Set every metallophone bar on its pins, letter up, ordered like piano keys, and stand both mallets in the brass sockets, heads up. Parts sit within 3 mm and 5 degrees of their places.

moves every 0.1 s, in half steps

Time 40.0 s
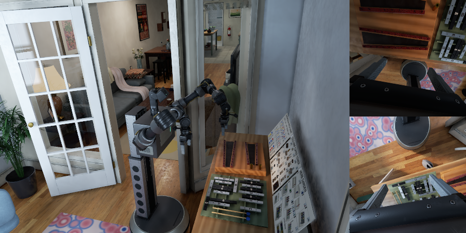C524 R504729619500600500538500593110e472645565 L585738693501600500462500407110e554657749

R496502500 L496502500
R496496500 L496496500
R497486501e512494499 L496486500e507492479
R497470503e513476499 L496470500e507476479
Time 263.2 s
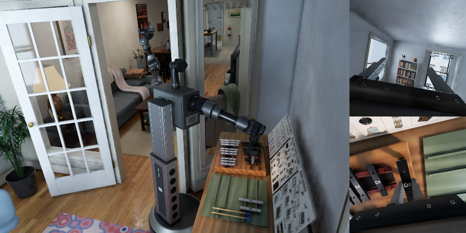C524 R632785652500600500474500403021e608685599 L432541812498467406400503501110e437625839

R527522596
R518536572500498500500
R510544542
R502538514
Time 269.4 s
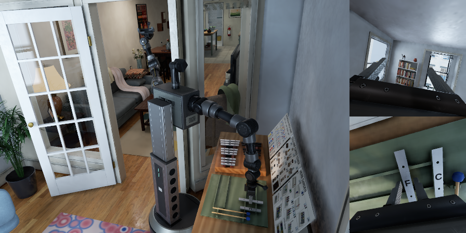C524 R607807571500600500470500405032e595676583 L432541812498467406400503501110e437625839

R498514499
hold
hold
R496502498
R496502498500500500480
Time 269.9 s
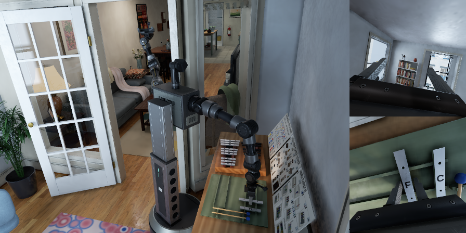C524 R607808571500600500470500405032e595678583 L432541812498467406400503501110e437625839

hold
hold
hold
R498486499
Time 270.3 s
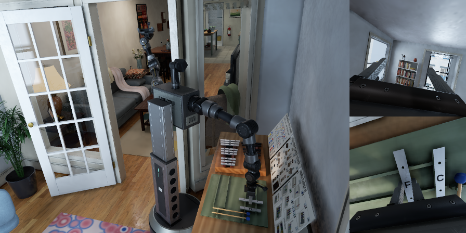C524 R606808571500600500470500405021e595678583 L432541812498467406400503501110e437625839

R498454499
R497420501
R498396505
R495400531
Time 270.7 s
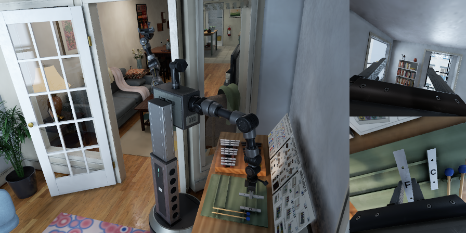C524 R607795571500600500470500405021e593664581 L433541812498467406400503501110e437625839

R494426567500498500500
R492462602
R494486616
R494500620502498501500
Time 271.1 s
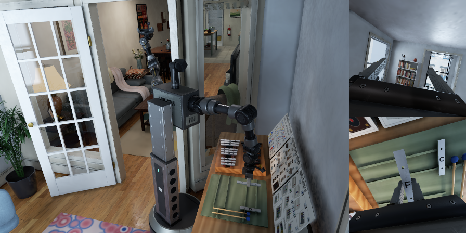C524 R606784589501600499470499404021e591653580 L432541812498467406400503501110e437625839

R494504620
R492502621
R493500619500498500500
R492502621
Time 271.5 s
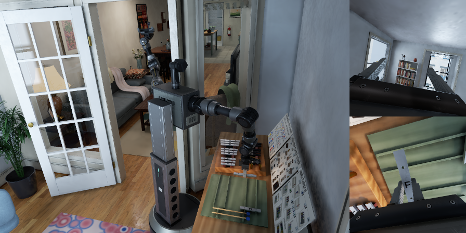C524 R605784613500600500471500404021e594660582 L432541812498467406400503501110e437625839

R494502622
R494504622
R494502620500498500500
R493504619
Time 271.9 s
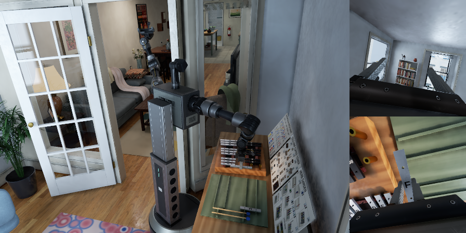C524 R605784637500600500472500404021e600674587 L433541812498467406400503501110e437625839

R494502622e555602588
R494502622500498500500
R494502620
R491504619e557570628
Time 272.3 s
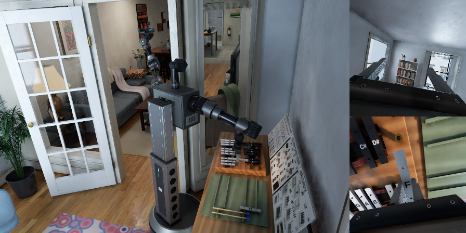C524 R604784661500600500473500404021e609692603 L432541812498467406400503501110e437625839

R492502621e561544643
R494500622500498500500e559520651
R494500622e551502654
R493500619e542488655
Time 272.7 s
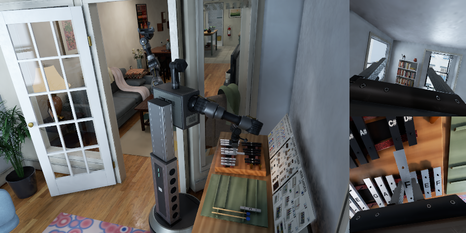C524 R604785686500600500474500403021e620697629 L432541812498467406400503501110e437625839

R492500621500498500500e534476658
R493500619e523472655
R493500619e509478646
R492506615e497480639
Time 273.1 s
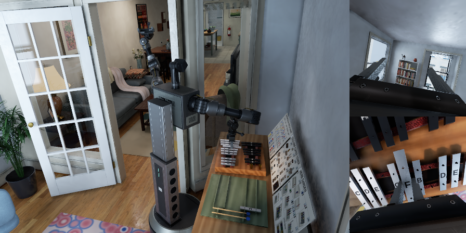C524 R603785710500600500475500403021e625692657 L432541813498467406400503501110e437625839

R494518607501498498500e486496625
R496532582
R495544546
R495540515
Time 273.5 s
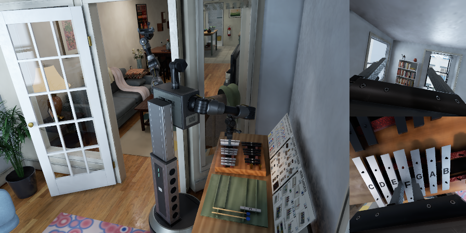C524 R603790727500600500476500403021e622693675 L432541813498467406400503501110e437625839

R497522501
hold
hold
hold
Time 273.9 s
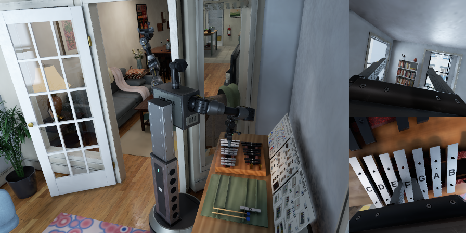C524 R603793727500600500476500403021e621695676 L432541812498467406400503501110e437625839

R496502498
R496504498
R497508497
R497510497
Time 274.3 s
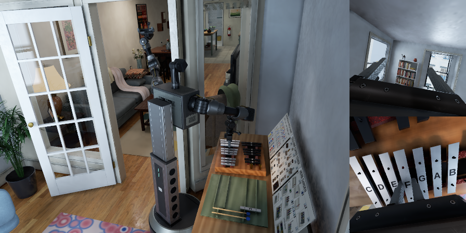C524 R602794728500600500476500403021e621696676 L432541813498467406400503501110e437625839

R496512498
R496512498
R496512498
R499512497
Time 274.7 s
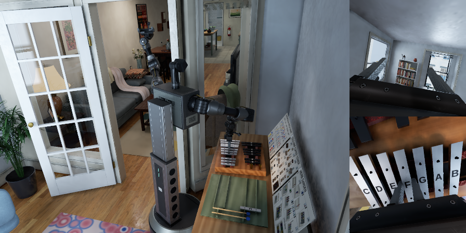C524 R602796728500600500476500403021e621697676 L432541813498467406400503501110e437625839

R499514497
hold
R496504498
hold
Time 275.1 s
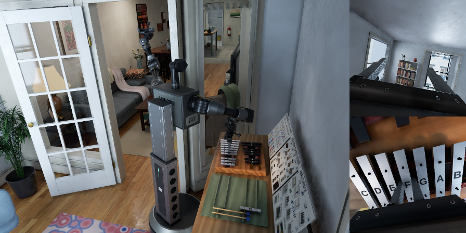C524 R602798727500600500476500403021e620698676 L432541812498467406400503501110e437625839

hold
R498500499
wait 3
R498500499500500500510
R498500499500500500507
hold
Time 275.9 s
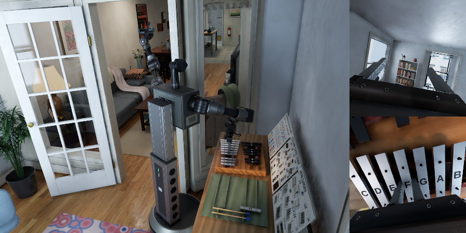C524 R603798728500600500476500403027e620698676 L432541812498467406400503501110e437625839

hold
R497498497
R497474497
R496444494
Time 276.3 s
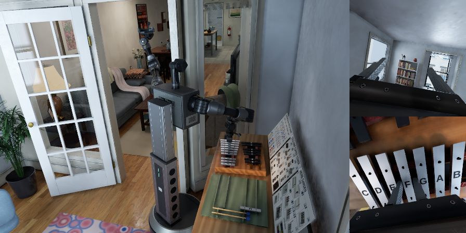C524 R602796728500600500476500403028e621697676 L432541813498467406400503501110e437625839

R497434468
R495446432
R497470400
R498488383499502502500
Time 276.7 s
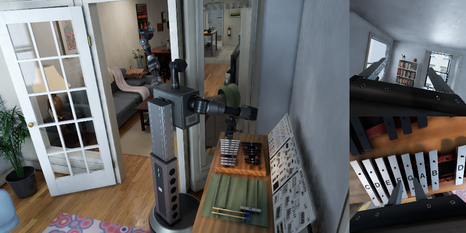C524 R602785717501600501476501403028e625691665 L432541813498467406400503501110e437625839

R497502374
R497504374
R496504376e495486395
R496504376498502499500
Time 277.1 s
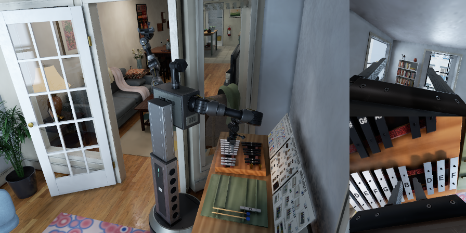C524 R602785692500600500475500403028e625689641 L433541812498467406400503501110e437625839

R497504378
R496504376500502500500
R498504377
R498504377
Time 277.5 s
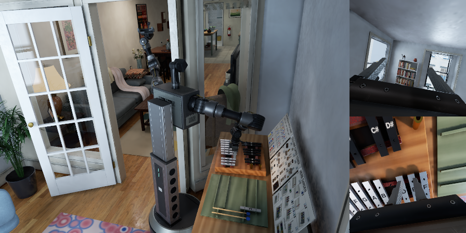C524 R602785669500600500474500404028e618685616 L432541813498467406400503501110e437625839

R498504377500502500500
R497504378
R496504378
R497504378
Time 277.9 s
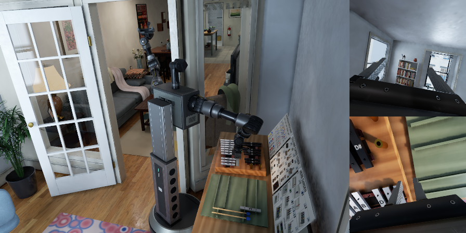C524 R602786644500600500473500404028e605677594 L432541812498467406400503501110e437625839

R497504378
R498504377500502500500
R497504374
R497504378
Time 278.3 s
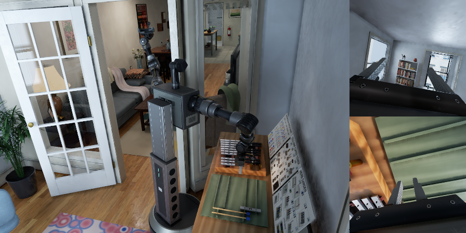C524 R601786620499600500472500404028e592667580 L432541812498467406400503501110e437625839

R497504378e456470465
R497504378e461478474
R497504378501502498500e466480478
R496504378e479484488
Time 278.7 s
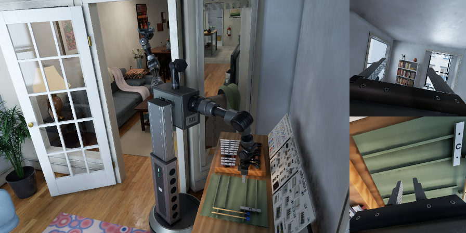C524 R601787596500600500472500404028e582660574 L432541812498467406400503501110e437625839

R497504378500502500500e483490490
R498504377500502500504
R500504377
R497508380
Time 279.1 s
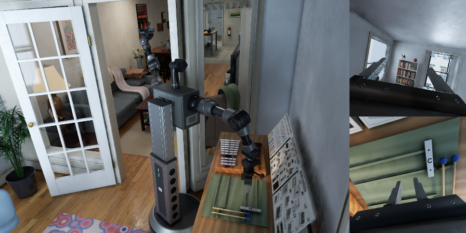C524 R601787572500600500470500404032e578658571 L432541812498467406400503501110e437625839

R497526389500502500500e538530519
R498548403e569552537
R499568434e584580557
R499574467498500499500
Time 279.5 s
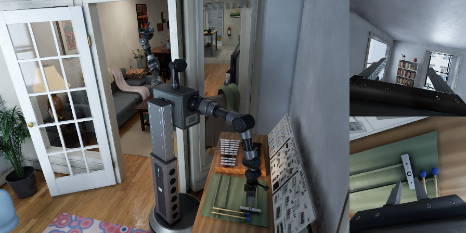C524 R601794553499600501470500405032e589667578 L432541812498467406400503501110e437625839

R497556492
R493528497
hold
hold
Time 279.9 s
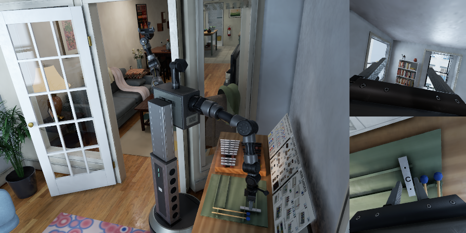C524 R601800553499600500470500405032e594676583 L433541812498467406400503501110e437625839

hold
hold
hold
R501508494
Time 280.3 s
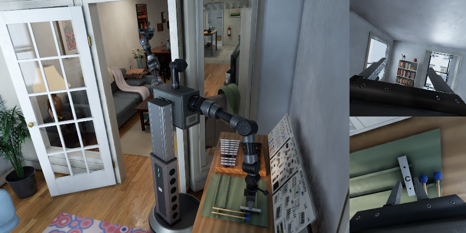C524 R601800553499600500470500405032e594676583 L433541812498467406400503501110e437625839

hold
R498508495
hold
hold
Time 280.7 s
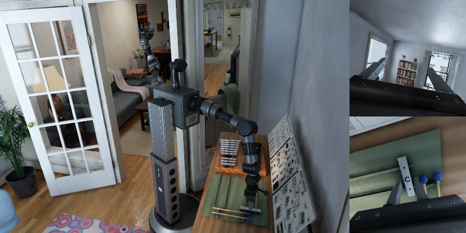C524 R601801552499600500470500405032e595677583 L432541812498467406400503501110e437625839

hold
R499518497
R498530499501498498500
R500534500e503528508
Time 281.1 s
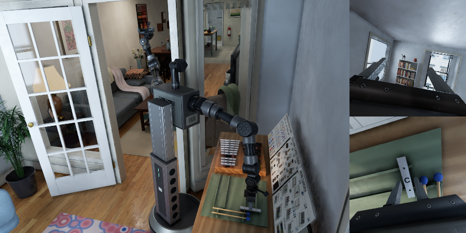C524 R601803553499600500470500405032e595680584 L432541812498467406400503501110e437625839

R501528498e503518508
R499524497e502512505
R500522500
R497520497
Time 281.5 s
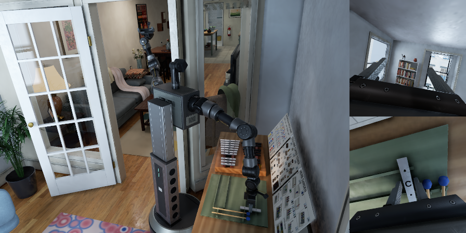C524 R601807553500600500470500405032e595685585 L433541812498467406400503501110e437625839

R499516497
hold
hold
hold
